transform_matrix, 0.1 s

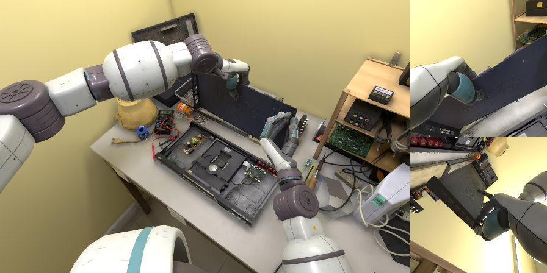R 533 -553 994, 71 -66 25, 69 72 -7, 0, tips 21 51 152, 29 67 154, 5 68 154. L 727 -438 953, -5 -8 -100, -60 80 -4, 1, tips 22 -46 154, 30 -67 155, 6 -68 154. Camera 67 -283 1589, 61 -1 -79, -14 -99 -9
right matrix: 0.136 0.693 0.708 0.533 -0.222 0.718 -0.660 -0.553 -0.966 -0.067 0.251 0.994; gripper: 0.000; thumb: 0.021 0.051 0.152; index: 0.029 0.067 0.154; middle: 0.005 0.068 0.154
left matrix: -0.796 -0.603 -0.050 0.727 -0.599 0.797 -0.083 -0.438 0.090 -0.036 -0.995 0.953; gripper: 0.001; thumb: 0.022 -0.046 0.154; index: 0.030 -0.067 0.155; middle: 0.006 -0.068 0.154

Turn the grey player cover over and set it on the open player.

right matrix: 0.140 0.693 0.708 0.533 -0.220 0.719 -0.660 -0.553 -0.965 -0.064 0.253 0.994; thumb: 0.027 0.074 0.142; index: 0.029 0.051 0.146; middle: 0.006 0.057 0.147
left matrix: -0.796 -0.603 -0.050 0.727 -0.599 0.797 -0.084 -0.438 0.090 -0.037 -0.995 0.953; thumb: 0.025 -0.073 0.143; index: 0.029 -0.048 0.147; middle: 0.006 -0.061 0.150
